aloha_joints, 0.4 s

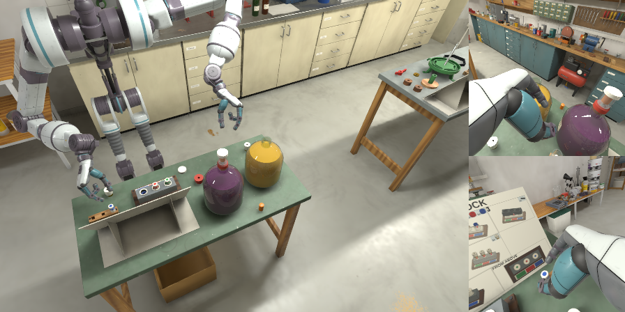R joints -3 31 -20 129 -14 -64 103, 517 -191 117, 50 43 -75, 65 -76 0, 22, tips 21 28 153, 22 88 155, 8 55 93. L joints 0 103 -23 135 5 -48 160, 540 422 305, 53 -41 -74, -62 -78 -1, 23, tips 21 -27 154, 22 -88 155, 8 -54 93. Torso joints 549. Base. Camera 1442 -16 1185, -60 31 -74, 45 89 1
[0.009, 1.793, -0.408, 2.353, 0.080, -0.831, 2.795, 0.20, 0.021, -0.027, 0.154, 0.022, -0.088, 0.155, 0.008, -0.054, 0.093, -0.051, 0.532, -0.352, 2.254, -0.252, -1.112, 1.802, 0.19, 0.021, 0.028, 0.153, 0.022, 0.088, 0.155, 0.008, 0.055, 0.093, 0.549, 0.000, 0.000, 0.000]

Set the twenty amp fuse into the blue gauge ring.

[0.008, 1.793, -0.408, 2.355, 0.080, -0.834, 2.795, 0.20, 0.021, -0.028, 0.154, 0.022, -0.088, 0.155, 0.008, -0.055, 0.093, -0.056, 0.499, -0.351, 2.198, -0.310, -1.093, 1.831, 0.18, 0.022, 0.029, 0.153, 0.022, 0.088, 0.154, 0.008, 0.055, 0.093, 0.549, 0.000, 0.000, 0.000]
